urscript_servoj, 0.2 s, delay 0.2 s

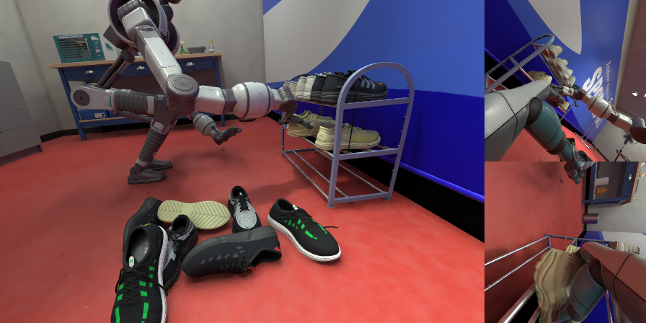R joints 72 40 -33 82 -87 43 52, 917 -248 269, 80 14 -59, -22 97 -7, 72, tips 20 4 153, 29 100 154, 5 93 155. L joints 47 36 -49 81 -3 57 99, 524 43 204, -18 -98 5, -91 15 -38, 119, tips 21 13 152, 30 -130 154, 6 -130 154. Torso joints 8. Camera 487 -1363 501, 8 94 -33, 99 -11 -8
servoj([1.2570, 0.6961, -0.5749, 1.4248, -1.5215, 0.7469, 0.9090]) # right
rq_move(101) # right
set_thumb([0.020, 0.004, 0.153]) # right
set_index([0.029, 0.100, 0.154]) # right
set_middle([0.005, 0.093, 0.155]) # right
servoj([0.8162, 0.6349, -0.8585, 1.4063, -0.0571, 0.9949, 1.7297]) # left
rq_move(0) # left
set_thumb([0.021, 0.013, 0.152]) # left
set_index([0.030, -0.130, 0.154]) # left
set_middle([0.006, -0.130, 0.154]) # left
set_torso([0.008])

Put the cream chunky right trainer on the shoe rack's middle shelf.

servoj([1.2507, 0.6900, -0.5764, 1.4138, -1.5243, 0.7385, 0.8944]) # right
rq_move(129) # right
set_thumb([0.020, 0.007, 0.153]) # right
set_index([0.029, 0.099, 0.154]) # right
set_middle([0.005, 0.092, 0.154]) # right
servoj([0.8169, 0.6341, -0.8591, 1.4044, -0.0572, 0.9950, 1.7306]) # left
